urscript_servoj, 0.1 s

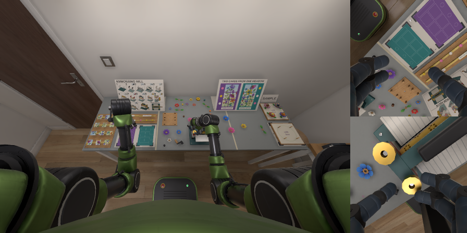R joints -3 -3 108 32 -80 126, 482 -143 143, 1 -1 -100, -53 -85 0, 28, tips 0 -25 145, 12 25 147, -12 15 140. L joints 2 4 132 -25 -102 -153, 462 281 313, 0 0 -100, 75 66 0, 53, tips 0 36 145, 12 -34 146, -12 -35 146. Torso joints 748. Base. Head 0 57. Camera 101 2 941, 54 0 -84, 0 -100 0
servoj([-0.0513, -0.0443, 1.8780, 0.5579, -1.4043, 2.2056]) # right
rq_move(199) # right
set_thumb([0.000, -0.025, 0.145]) # right
set_index([0.012, 0.025, 0.147]) # right
set_middle([-0.012, 0.015, 0.140]) # right
servoj([0.0362, 0.0646, 2.3046, -0.4298, -1.7734, -2.6767]) # left
rq_move(147) # left
set_thumb([0.000, 0.036, 0.145]) # left
set_index([0.012, -0.034, 0.146]) # left
set_middle([-0.012, -0.035, 0.146]) # left
set_torso([0.748])
set_base([0.000, 0.000, 0.0000])
set_head([-0.0001, 1.0002])

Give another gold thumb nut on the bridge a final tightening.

servoj([-0.0181, 0.0165, 1.7977, 0.6795, -1.6276, 1.8780]) # right
rq_move(182) # right
set_thumb([0.000, -0.021, 0.145]) # right
set_index([0.012, 0.021, 0.147]) # right
set_middle([-0.012, 0.033, 0.148]) # right
servoj([0.0337, 0.0673, 2.3029, -0.4319, -1.7758, -2.6763]) # left
set_middle([-0.012, -0.034, 0.147]) # left
set_base([0.000, 0.000, -0.0003])
